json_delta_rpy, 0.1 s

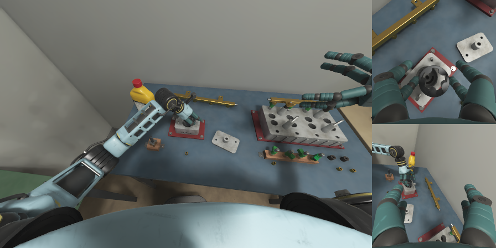R 383 -370 440, 70 63 -34, 71 -58 40, 112, tips 19 -66 131, 19 66 131, -19 66 131, -19 -66 131. L 517 -57 138, 28 -47 -84, -85 -52 1, 81, tips 19 49 131, 19 -48 131, -19 -37 131, -19 37 131. Base. Head -3 56. Camera 125 -6 649, 56 -3 -83, -5 -100 0

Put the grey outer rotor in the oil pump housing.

{"left": {"position": {"x": 2.5, "y": 1.5, "z": -7.9}, "rotation": {"roll": -0.1, "pitch": 0.0, "yaw": 0.3}}}
